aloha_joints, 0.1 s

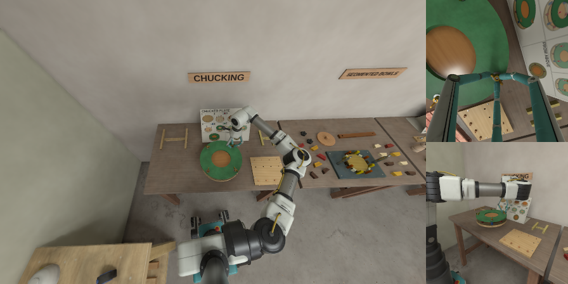R joints 87 49 -78 84 -95 97 -86, 585 -253 113, 0 0 -100, 50 -86 0, 19, tips 0 -22 199, 11 7 198, -10 6 198. Torso joints 332. Base. Head -10 58. Camera 89 -21 1008, 52 -9 -85, -17 -98 0
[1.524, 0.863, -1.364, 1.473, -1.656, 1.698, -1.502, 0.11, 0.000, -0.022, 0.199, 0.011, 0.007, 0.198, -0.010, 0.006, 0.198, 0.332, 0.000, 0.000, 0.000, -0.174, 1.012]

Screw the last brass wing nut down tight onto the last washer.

[1.524, 0.862, -1.363, 1.471, -1.656, 1.698, -1.502, 0.06, 0.000, 0.004, 0.189, -0.015, -0.009, 0.184, 0.013, -0.008, 0.185, 0.332, 0.000, 0.000, 0.000, -0.173, 1.012]
